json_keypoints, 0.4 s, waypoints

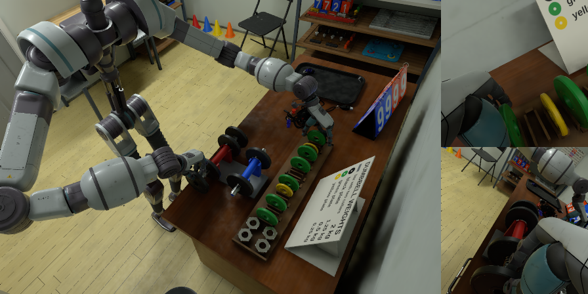R 450 -91 147, 1 3 -100, 6 100 3, 10, tips 23 41 153, 31 70 155, 6 71 154. L 776 412 59, -1 -14 -99, -100 1 1, 71, tips 21 4 153, 22 -120 155, 9 -55 93. Base. Camera 991 -549 1090, -42 50 -75, 82 56 -9
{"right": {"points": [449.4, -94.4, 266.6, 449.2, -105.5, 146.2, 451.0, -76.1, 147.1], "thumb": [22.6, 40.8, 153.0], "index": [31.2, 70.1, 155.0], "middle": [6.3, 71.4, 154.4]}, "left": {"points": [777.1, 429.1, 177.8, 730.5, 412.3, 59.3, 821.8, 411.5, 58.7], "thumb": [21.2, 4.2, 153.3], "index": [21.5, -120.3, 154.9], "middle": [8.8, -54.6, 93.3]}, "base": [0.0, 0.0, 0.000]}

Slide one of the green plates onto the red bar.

{"right": {"points": [450.2, -79.1, 267.5, 450.9, -83.8, 147.2, 452.1, -63.8, 148.1], "thumb": [25.7, 62.8, 146.0], "index": [29.1, 53.1, 148.0], "middle": [6.3, 65.3, 151.4]}, "left": {"points": [777.5, 429.6, 179.1, 736.7, 412.8, 60.4, 817.5, 412.1, 60.2], "thumb": [21.4, -3.6, 153.4], "index": [21.6, -112.9, 154.9], "middle": [8.8, -54.7, 93.4]}, "base": [0.0, 0.2, 0.000]}
